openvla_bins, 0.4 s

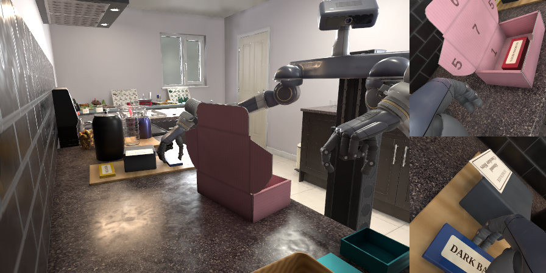R -139 93 1097, 1 97 25, -92 11 -37, 50, tips 16 15 124, 24 80 125, 7 80 125, -9 40 60, -21 39 54. L 321 69 579, -6 97 24, 99 9 -10, 62, tips 15 -8 124, 24 -85 125, 6 -85 125, -10 -40 66, -21 -39 59. Base. Camera 350, -2 -98 -22

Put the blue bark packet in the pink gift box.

130 71 109 128 125 127 94 128 128 128 127 129 129 128 128 128 127 129 127 127 129 126 128 128 128 128 128 128 164 128 128 128 128 128 128 128 128 128 128 128 128 128 128 128 128 128 128
